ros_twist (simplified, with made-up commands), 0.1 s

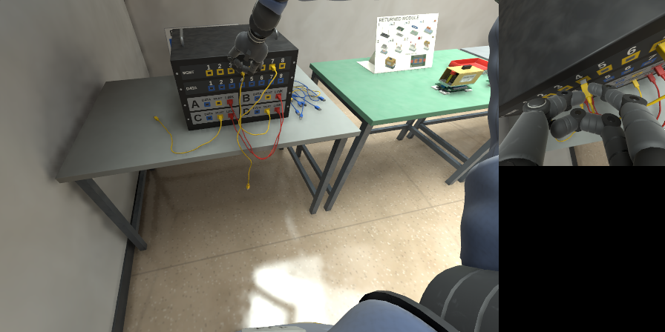R 955 -191 1073, 59 17 -79, -35 -83 -44, 0, tips 0 -5 169, 15 19 177, -15 -25 119. Base. Head -14 46. Camera 133 -25 1416, 67 -16 -72, -24 -97 0

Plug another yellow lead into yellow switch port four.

twist: {linear: {x: 0.003, y: 0.002, z: 0.001}, angular: {x: 0.00, y: 0.00, z: 0.00}}
gripper: {position: 0.000}
thumb: {thumb_x: 0.000, thumb_y: 0.000, thumb_z: 0.000}
index: {index_x: 0.000, index_y: 0.000, index_z: 0.000}
middle: {middle_x: 0.000, middle_y: 0.000, middle_z: 0.000}
cmd_vel: {linear: {x: 0.000, y: 0.000}, angular: {z: 0.00}}
head: {pan: 0.00, tilt: 0.00}
